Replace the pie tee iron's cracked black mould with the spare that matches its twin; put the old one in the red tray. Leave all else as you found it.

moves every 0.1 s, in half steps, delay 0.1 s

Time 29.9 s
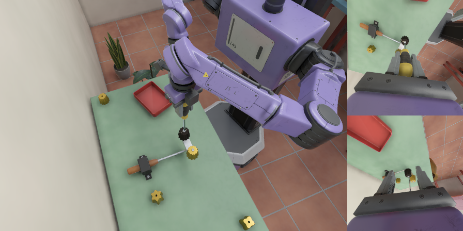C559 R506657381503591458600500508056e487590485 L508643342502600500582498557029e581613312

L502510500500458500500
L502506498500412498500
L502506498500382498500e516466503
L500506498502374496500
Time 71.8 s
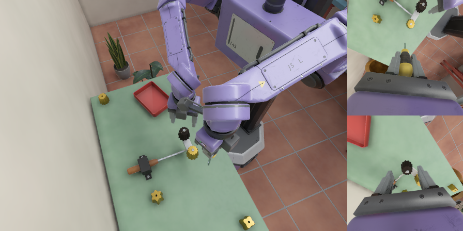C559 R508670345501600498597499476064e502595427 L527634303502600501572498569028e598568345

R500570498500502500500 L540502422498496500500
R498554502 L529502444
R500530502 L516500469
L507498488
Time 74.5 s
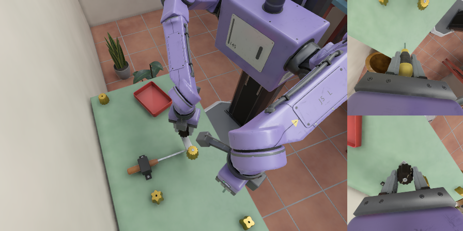C559 R508676342500600500596500473041e504599423 L536635286502600501570498571028e600571338

R476466537500510500500
R467490552500514500500
R456516571500518500500
R448530583502520500500e459484564
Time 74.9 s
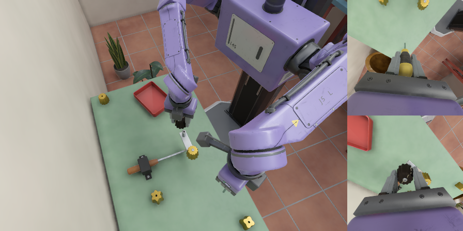C559 R505669348500600500595500468041e502594430 L536635286502600501570498571028e600572338

R443538591502522500500
R441542593500522500500
R441544595500524500500
R443542595500524500500e468496570
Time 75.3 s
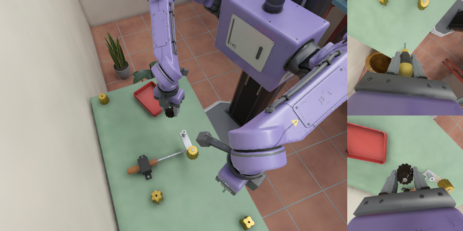C559 R495676364500600500589500455041e494591442 L535635286502600501570498571028e600572338

R441542595502524500500e468500570
R441542593502524500500e472504568
R445540589502522500500e477504563
R450536581500520500500e483506557
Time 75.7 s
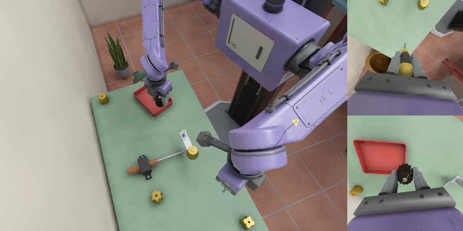C559 R485683379500600500583499444041e489590455 L536635286502600501570498571028e600571338

R460528566500516500500e487504547
R471520550500512500500e492504534
R484510529502508502500e495502518
Re498502506
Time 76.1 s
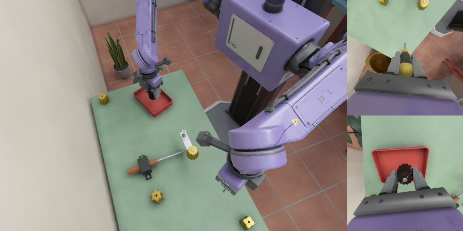C559 R476691394501600500575499433041e486591465 L535635286502600500570499571028e600571338

hold
hold
hold
R500518500
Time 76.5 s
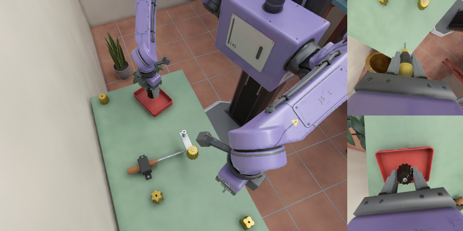C559 R475691396500600501573500432041e485592466 L536635286502600501570498571028e600571338

R500536500
R500546500
R500540500498500500500
R502532500
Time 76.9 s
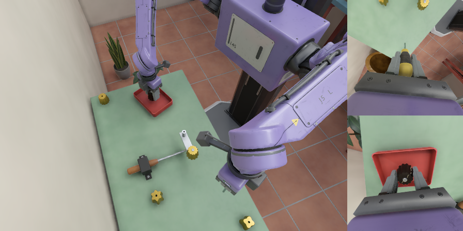C559 R475697396500600501573500432041e484594463 L535635286502600500570499571028e600571338

R502524502
R502514502
hold
hold
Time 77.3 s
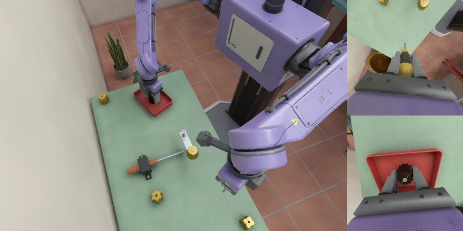C559 R475702396500600500573500432042e483596462 L535635286502600500570499571028e600571338

hold
R500504500500500500513
hold
hold
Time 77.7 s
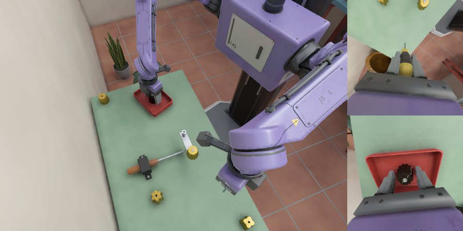C559 R475702396500600500573500432055e483596462 L536635286502600500570499571028e600571338

hold
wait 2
R500488502
R500468502
R496442500
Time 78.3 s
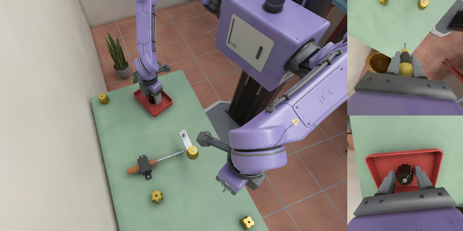C559 R475702396500600500573500432055e484596462 L536635286502600500570499571028e600571338

R490422501e512476529
R468426500500504500500
R438446501500510498500
R410476501502514498500
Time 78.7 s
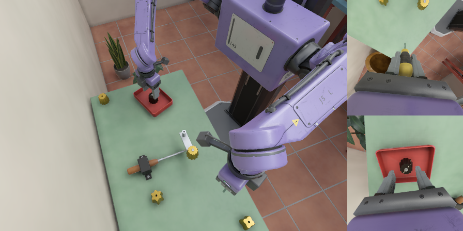C559 R473690396500600500573500432055e486591467 L536635286502600500570499571028e600571338

R392500502502516500500
R384512500500516500500e475542483
R382516500500516502500e475550479
R382516502500516502500
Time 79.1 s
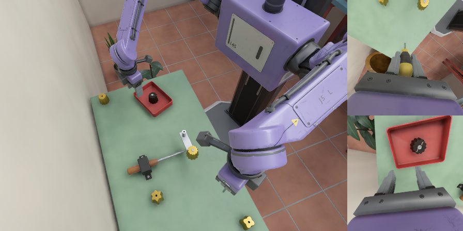C559 R457687396501600500567500426055e483596465 L536635286502600500570499571028e600571338

R382518502500518502500
R386516502500518502500
R392516500500516502500
R408514501500512502500
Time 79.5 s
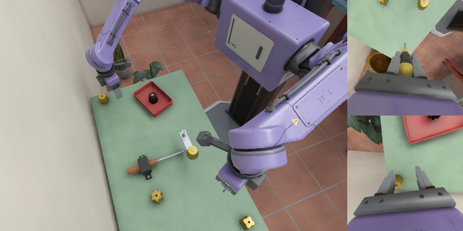C559 R433690396501600500558500418055e479606459 L536635286502600500570499571028e600572338

R428510500500510502500
R452506501
R476504499498504502500
hold
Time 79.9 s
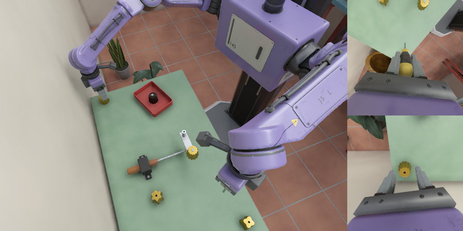C559 R419692397501600501552500415055e477616452 L535635286502600500570499571028e600572338

hold
hold
hold
hold
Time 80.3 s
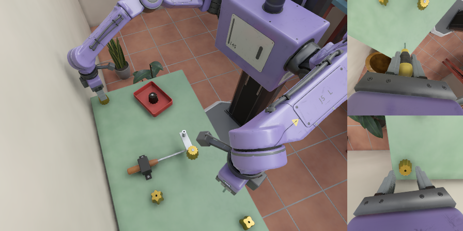C559 R417693396500600500551500414055e477617451 L536635286502600500570499571028e600572338

hold
R500520500500500500504
R500542500
R500556500
R498548500
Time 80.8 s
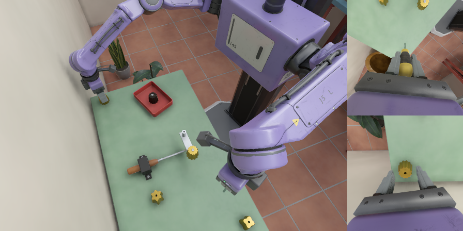C559 R417697396500600500551500414059e477619451 L536635286502600500570499571028e600572338

R498530500
R500512500
hold
hold
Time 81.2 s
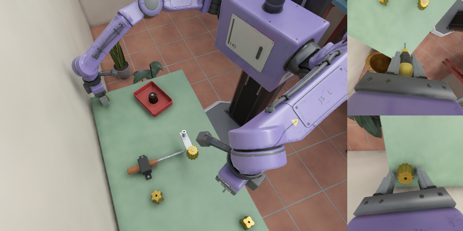C559 R417703396500600500551500414059e477622449 L536635286502600500570498571028e600572338

hold
R500500500500500500460
R500500500500500500460
R500500500502500500460
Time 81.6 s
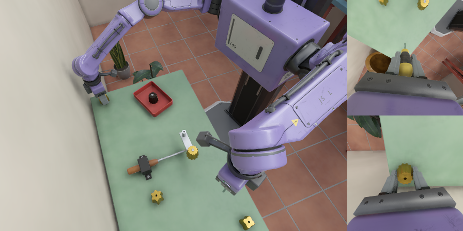C559 R417703396500600500551500414041e477622449 L536635286502600500570498571028e600572338

R500500500500500500490
R500500500500500500490
R500500500500500500490
hold
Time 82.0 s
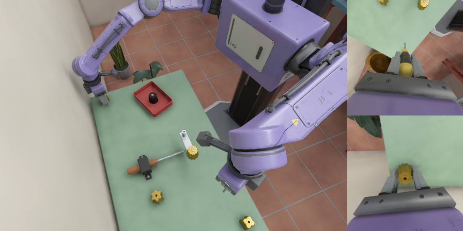C559 R417703396500600500551500414041e477622449 L536635286502600500570499571028e600572338

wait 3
R500476500
R502454500
R512430493500496502500e501458516
R525428487500494500500
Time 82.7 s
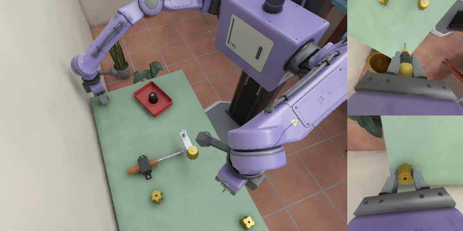C559 R417699396500600500551500414041e477620450 L535635286502600501570498571028e600572338

R543436476500490500500
R556452469500488500500
R576468456500482500500
R591474447500478500500
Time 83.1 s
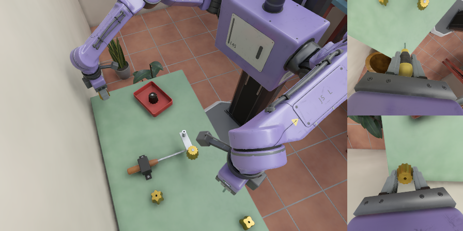C559 R424688392500600500556500417041e478612452 L535635286502600500570498571028e600571338

R603476440500476498500e518464491
R609474438500474498500
R609476436500474498500
R609476436500474500500
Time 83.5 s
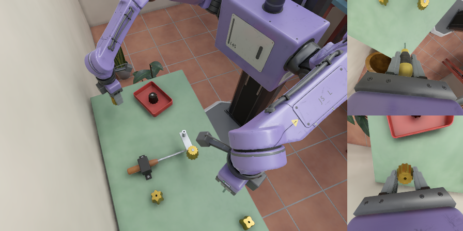C559 R441684382500600500568500426041e482604451 L536635286502600501570498571028e600571338

R611476436500474500500
R611476436500474500500e526480467
R609474436500474498500
R609476436500474498500
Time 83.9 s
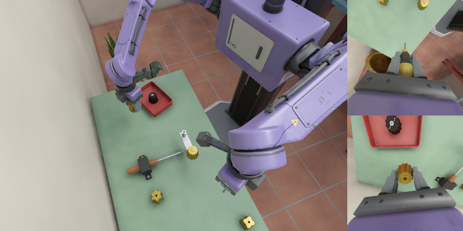C559 R459680371500600501578501437041e487598445 L535635286502600500570498571028e600571338

R609476438500474498500
R609476438500474500500
R609476436498474500500e538496454
R609476438498474500500e537500452
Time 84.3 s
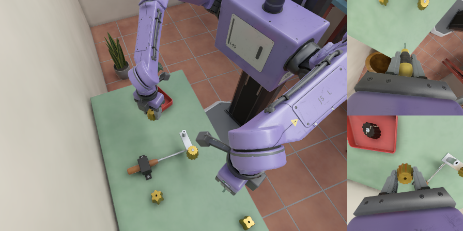C559 R481676358500600501588500453041e494596437 L535635286502600500570498571028e600571338

R605478440498476500500
R595478445500478500500
R578482454500482500500
R558486465500486498500
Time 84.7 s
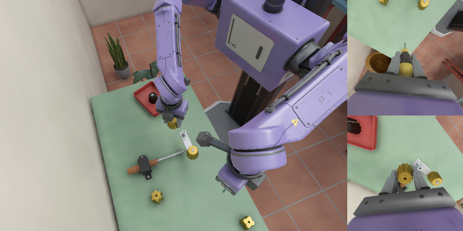C559 R501672347500600501594501467041e502596428 L535635286502600500570498571028e600571338

R533492482
hold
R502496502498498500500
R500498502
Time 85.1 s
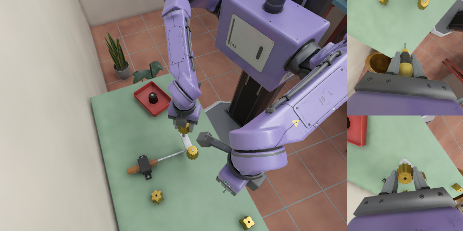C559 R508671342500600501596500473041e506597423 L536635286502600501570498571028e600571338

hold
R500498500
hold
hold
hold
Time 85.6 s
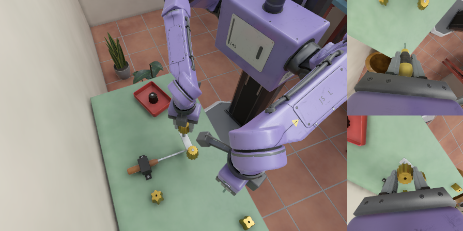C559 R508671342500600500597500474041e506596424 L536635286502600501570498571028e600571338

R500512502
R502524502
R502530502
R500524502
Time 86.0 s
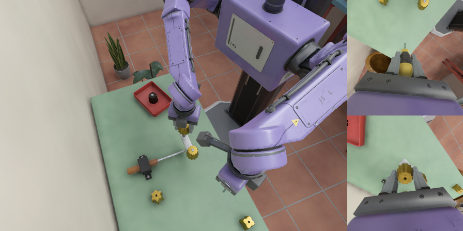C559 R508674342500600500596500474041e505597423 L536635286502600500570499571028e600571338

R500518502e494512494
R500514502
R500508502
hold
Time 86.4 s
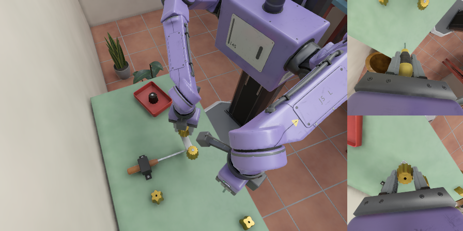C559 R508677342500600500597500474041e505599423 L536635286502600500570498571028e600571338

hold
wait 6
R502510502
R502524502
R500530502
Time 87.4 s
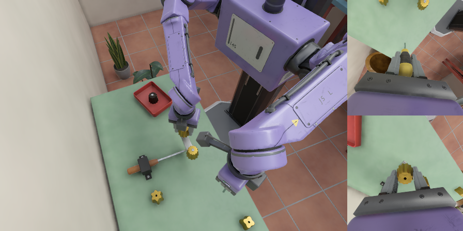C559 R508679342500600500596500474041e504599423 L536635286502600500570498571028e600571338

R500526502502500500500
R500520502
R502516502
hold
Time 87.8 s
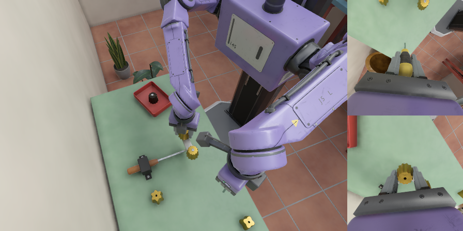C559 R508684342500600500596500474041e504602421 L535635286502600501570498571028e600571338

hold
hold
R500502502500500500513
hold
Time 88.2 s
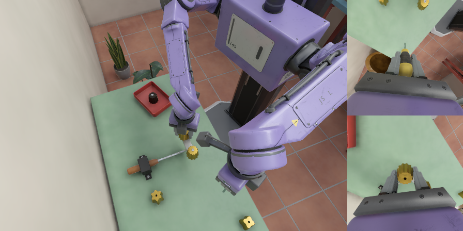C559 R508685342500600500596500474042e504602421 L536635286502600500570498571028e600571338

hold
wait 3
R500494500
R500476500
R500452502
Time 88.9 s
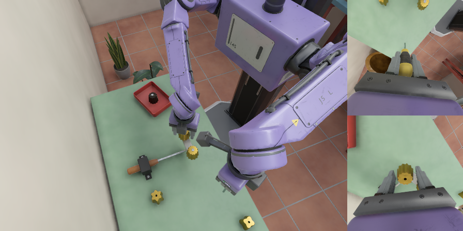C559 R508685342500600500596500474054e504602421 L536635286502600500570498571028e600571338

R495426510500502500500e497468522
R487418525500506500500e492460534
R469440550500514500500e479456553
R452472577500520500500e468458570
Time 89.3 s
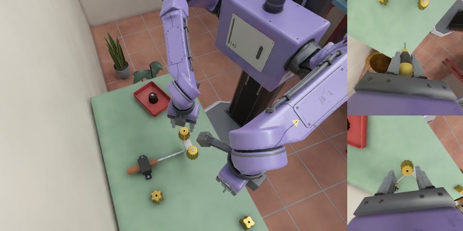C559 R507672345500600500596500471054e504597425 L536635286502600501570498571028e600571338

R439502595500524500500e458464582
R434516604502526500500
R434524606502526500500
R434524608502526500500
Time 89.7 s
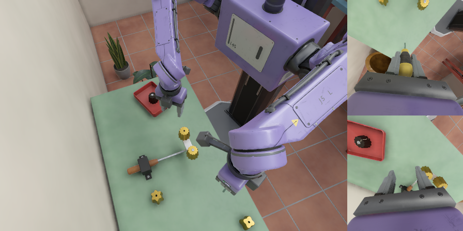C559 R496672362500600500590500457054e497590439 L535635286502600501570498571028e600571338

R434524608500526500500e469488590
R436522606500526500500e471494588
R439522597502524500500e476498579
R447520585502522500500e484498565
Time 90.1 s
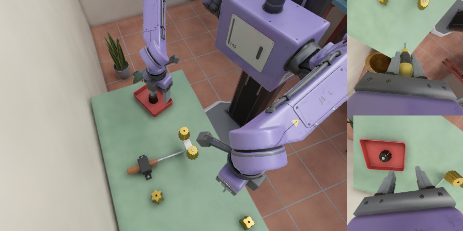C559 R484676381500600499582500443054e492587456 L536635286502600501570498571028e600572338

R458520566502518500500e489502551
R469524550502514500500
R478530537502510500500
R483538527500506500500
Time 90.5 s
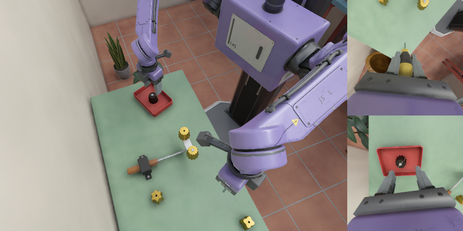C559 R477680393500600500575500434054e489587466 L536635286502600500570498571028e600572338

R489544517
R494542508
R498530504
hold
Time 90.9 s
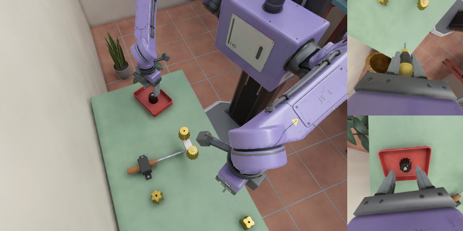C559 R475688396500600500574500433054e487589467 L535635286502600500570499571028e600572338

hold
hold
hold
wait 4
R500514498500502502468
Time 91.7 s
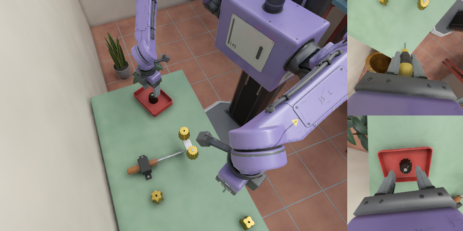C559 R475689396500600500574500433054e487590467 L536635286502600500570498571028e600572338

R498526496
R498530496
R498524496e490516493
R500520500e490514497
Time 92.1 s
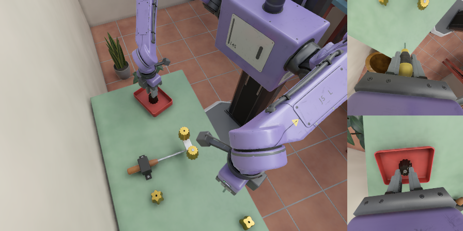C559 R474693396499600500573501432022e486591464 L536635286502600500570499571028e600572338

R500518500e492510496
hold
R500508500
hold
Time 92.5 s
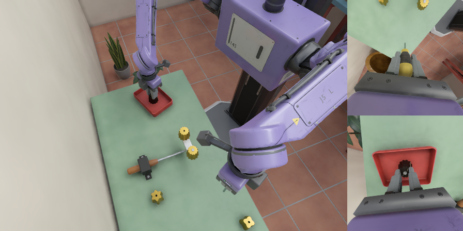C559 R474695396499600500573500432022e485592464 L536635286502600500570499571028e600571338

hold
hold
R500508500500500500485
hold
hold
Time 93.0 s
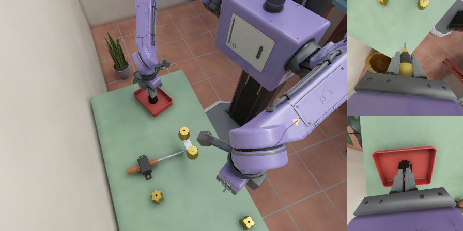C559 R474695395499600500573500432009e485592464 L536635286502600500570499571028e600571338

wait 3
R500490500
R500472500
R502456496
R506450494500498500500
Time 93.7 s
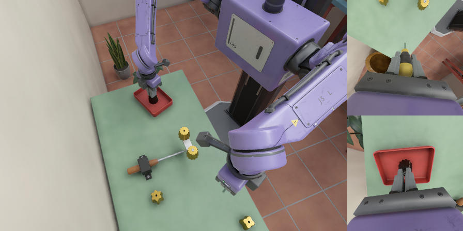C559 R474692395500600500573500432009e486592464 L535635286502600501570498571028e600571338

R511452485500496500500
R515456479500494500500
R518464471500492500500
R524472463500490500500e509496477
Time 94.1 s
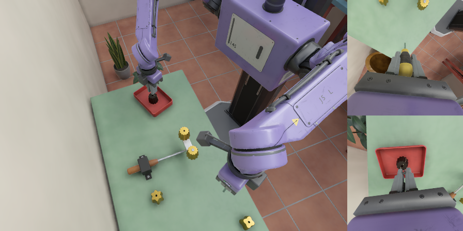C559 R476684393499600500575500434009e488588465 L536635286502600500570499571028e600571338

R533476448500488500500e508502464
R542478434500484500500e511504447
R552476417500480500500e516504433
R559474407500476500500e522506423
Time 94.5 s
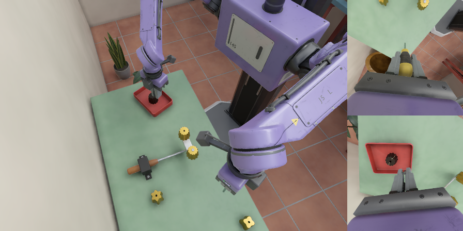C559 R481679384499600500580500440009e490587459 L536635286502600500570499571028e600572338

R565474400500474500500e526510418
R565474400500474500500e530514418
R565474400500476500500e534518418
R563472400498476500500e536522420
